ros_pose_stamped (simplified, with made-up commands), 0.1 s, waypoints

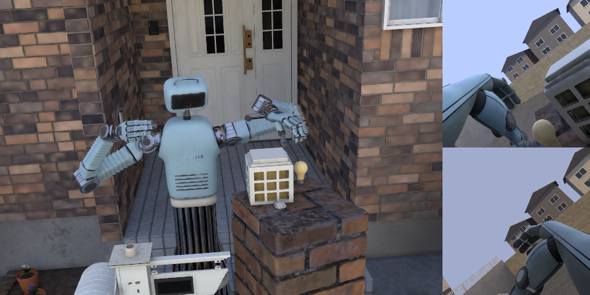R 369 -118 1626, -2 100 -3, 95 3 32, 108, tips 16 23 126, 25 155 127, 7 155 127, -11 156 122, -28 156 103. L 379 405 1524, 38 18 -91, -82 -39 -42, 91, tips 16 -36 127, 25 -143 127, 6 -143 127, -11 -144 122, -28 -147 106. Camera 2030 88 2122, -94 3 -34, 5 100 -6
right_pose: {position: {x: 0.3688, y: -0.1181, z: 1.6255}, orientation: {x: -0.413, y: -0.586, z: -0.562, w: 0.413}}
right_gripper: {position: 0.1080}
right_thumb: {thumb_x: 0.0161, thumb_y: 0.0228, thumb_z: 0.1263}
right_index: {index_x: 0.0249, index_y: 0.1553, index_z: 0.1273}
right_middle: {middle_x: 0.0065, middle_y: 0.1551, middle_z: 0.1273}
right_ring: {ring_x: -0.0114, ring_y: 0.1558, ring_z: 0.1225}
right_little: {little_x: -0.0280, little_y: 0.1559, little_z: 0.1030}
left_pose: {position: {x: 0.3788, y: 0.4051, z: 1.5242}, orientation: {x: -0.824, y: 0.523, z: -0.117, w: 0.182}}
left_gripper: {position: 0.0907}
left_thumb: {thumb_x: 0.0160, thumb_y: -0.0360, thumb_z: 0.1268}
left_index: {index_x: 0.0248, index_y: -0.1430, index_z: 0.1274}
left_middle: {middle_x: 0.0065, middle_y: -0.1433, middle_z: 0.1274}
left_ring: {ring_x: -0.0113, ring_y: -0.1442, ring_z: 0.1225}
left_little: {little_x: -0.0277, little_y: -0.1465, little_z: 0.1058}

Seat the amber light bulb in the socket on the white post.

right_pose: {position: {x: 0.3686, y: -0.1182, z: 1.6257}, orientation: {x: -0.413, y: -0.586, z: -0.562, w: 0.413}}
left_pose: {position: {x: 0.3836, y: 0.4074, z: 1.5218}, orientation: {x: -0.824, y: 0.525, z: -0.113, w: 0.180}}
left_gripper: {position: 0.0800}
left_thumb: {thumb_x: 0.0160, thumb_y: -0.0405, thumb_z: 0.1273}
left_index: {index_x: 0.0248, index_y: -0.1385, index_z: 0.1274}
left_middle: {middle_x: 0.0065, middle_y: -0.1399, middle_z: 0.1274}
left_ring: {ring_x: -0.0113, ring_y: -0.1377, ring_z: 0.1225}
left_little: {little_x: -0.0277, little_y: -0.1395, little_z: 0.1058}
